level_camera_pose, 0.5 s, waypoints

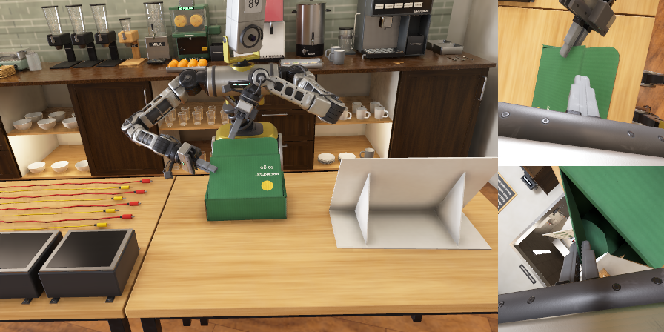R -142 567 1089, 86 25 -44, 0 87 49, 5. L -76 473 1154, -46 85 -26, 2 30 95, 0. Base. Camera 702, -2 46 89, 100 4 0
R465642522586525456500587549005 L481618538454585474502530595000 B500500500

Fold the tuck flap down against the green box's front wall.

R464642522586525456500587550000 L473628545458587476500526597000
